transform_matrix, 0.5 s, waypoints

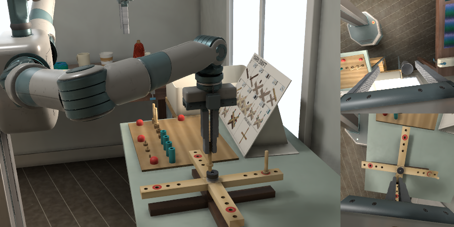R 545 -463 182, 0 0 -100, 100 0 0, 8. L 424 541 345, 0 0 -100, 0 100 0, 128. Base. Camera 267 -1494 673, 16 93 -34, 98 -18 -4
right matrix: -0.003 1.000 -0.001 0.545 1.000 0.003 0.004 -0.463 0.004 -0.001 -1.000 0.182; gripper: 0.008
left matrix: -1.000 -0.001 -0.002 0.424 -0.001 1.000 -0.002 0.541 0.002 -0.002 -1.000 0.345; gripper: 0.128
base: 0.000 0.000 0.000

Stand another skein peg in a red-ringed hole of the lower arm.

right matrix: -0.002 1.000 -0.001 0.557 1.000 0.002 -0.005 -0.595 -0.005 -0.001 -1.000 0.183; gripper: 0.000
left matrix: -1.000 -0.001 -0.001 0.424 -0.001 1.000 -0.001 0.541 0.001 -0.001 -1.000 0.345
